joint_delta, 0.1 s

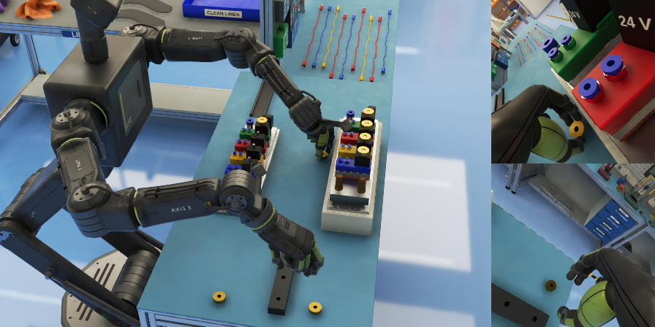R joints 100 62 -86 70 84 -66 10, 598 -453 132, 1 0 -100, 100 -1 0, 41, tips 15 19 124, 24 74 125, 6 75 125, -10 40 66, -22 39 59. L joints 97 -2 -111 51 79 -101 127, 598 80 20, 1 1 -100, -22 -98 -2, 22, tips 15 -29 125, 24 -65 125, 6 -65 125, -10 -40 66, -21 -39 60. Torso joints 335. Base. Camera 722 -1368 1122, -18 77 -62, 98 21 -3

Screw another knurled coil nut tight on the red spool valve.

R501500500499500499499499t500500500i500499500m500500500r500500500l500500500 L494504512506485496504484t501496498i499501499m500501499r500500499l501500499 T499 B500500500
